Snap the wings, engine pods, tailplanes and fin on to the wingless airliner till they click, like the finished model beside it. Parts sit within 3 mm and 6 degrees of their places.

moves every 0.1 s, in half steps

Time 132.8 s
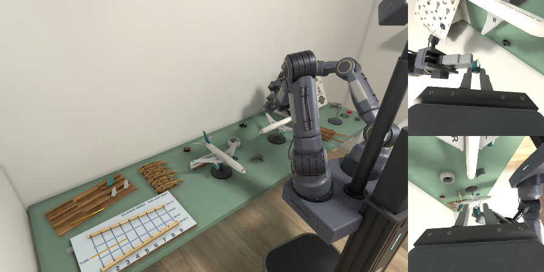C532 R593649567452562439570485430032e672596545 L588645565498540592428563471018e581565458

R522494524523488508500 L498514500486494477500
R522508524537480512500 L498524504477490464500
R520522526551470515500 L495534510469486451500
R520530526561460516500 L495542514462480440500
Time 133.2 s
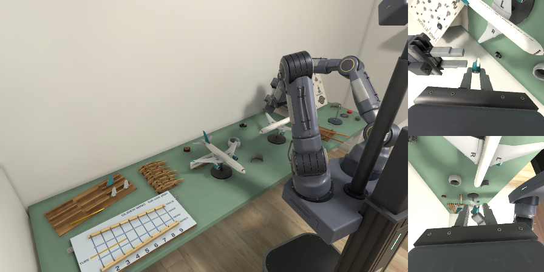C532 R597650573454573449579508440032e674594544 L588650566503554584448573455018e577566459

R520536526565456513500 L492546515456476437500
R520536526565454511500 L495546514454474439500
R523542526564448506500 L497548512451470443500
R527552529560444500500 L497552512449468443500
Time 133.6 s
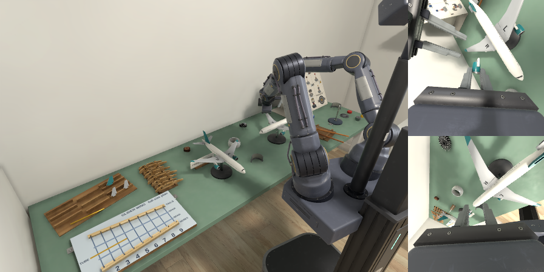C532 R601659579461588473592535481032e677588540 L586661570518575564493566425018e576570469

R535566534555440491500 L499558512449466445500
R539574536548440487500 L499564510449464445500
R539576534538444484500 L503570506449462445500
R537570530528450483500 L504574504451462447500
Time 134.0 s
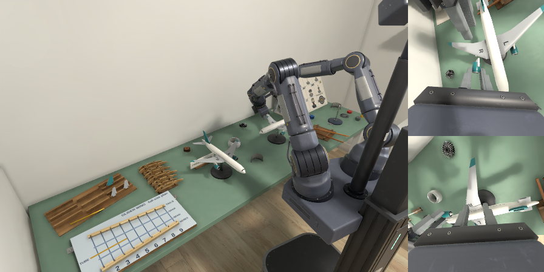C532 R609674587476597493591525533032e676589540 L586674573537584540536527411018e575580486

R530554523519462486500 L504572504452466453500
R521534514513476489500 L502562502458472462500
R512514505507488495500 L502544500469480473500
R502502498 L502524500481486484500
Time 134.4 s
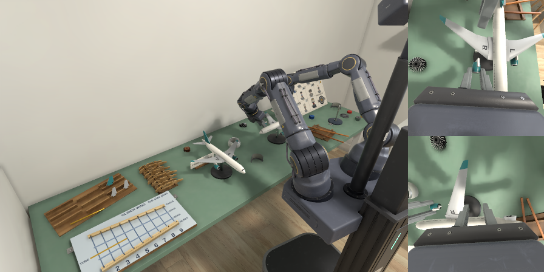C532 R613683591485599499584514553032e674592542 L587688574554580525556487418018e572593498

L502510498491494493500
hold
L500500498500500500500
hold
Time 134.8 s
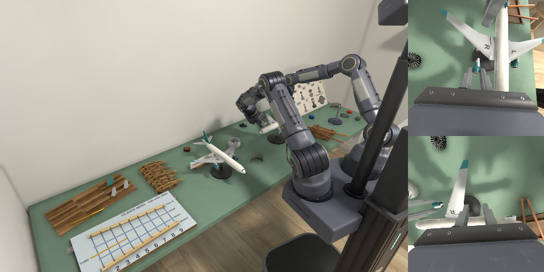C532 R613683591485599499584514553032e674592542 L587689574556580523558481421018e571595500

hold
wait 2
R498508498 L504500500502500500500
R496516496502502500500 L508504503504500500500
R496524496 L510508505506500499500
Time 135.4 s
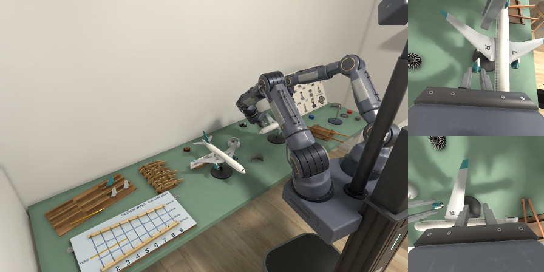C532 R613685591485599499584513552032e673592543 L587690574556579524558482421018e571596500

R496526496 L509508507506502499500
R497522494 L510504505504502500500
R495510493 L510500503
R495502493502500500500 L508498501
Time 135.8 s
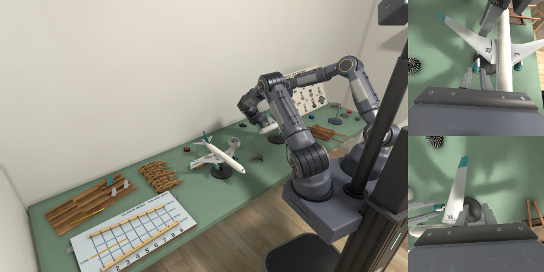C532 R612689590485599499584513552032e672594543 L589691576557578525557485420018e571596501

R496500496 L504498500
R498498496
hold
hold
hold
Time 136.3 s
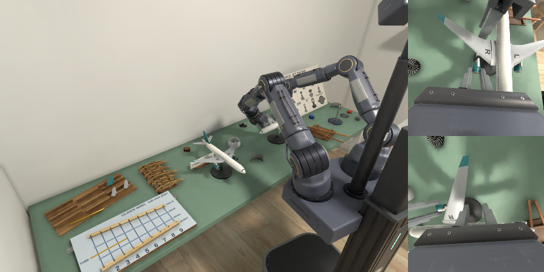C532 R611689590485599500584513552032e672593543 L590691576557578525557485420018e571597501

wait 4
L502498500500498500500
L504498500500498502500
hold
hold
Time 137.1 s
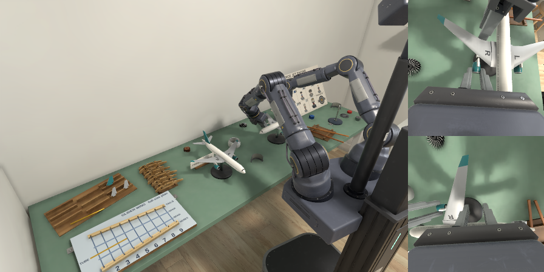C532 R611689589485599500584513552032e672593543 L590691576556579526558485420018e572596501

hold
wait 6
L502498500
L504498500
L504498500
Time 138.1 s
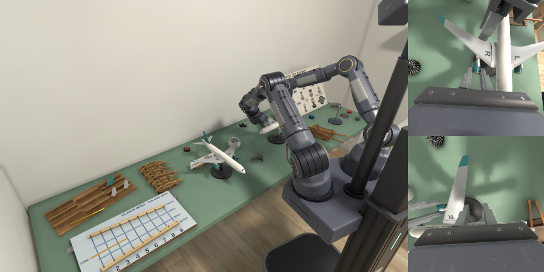C532 R611689589485599500584513552032e672593543 L591691577556579526558485420018e572596501

L504498500
L506498503502500500500
L506498503
L508500501
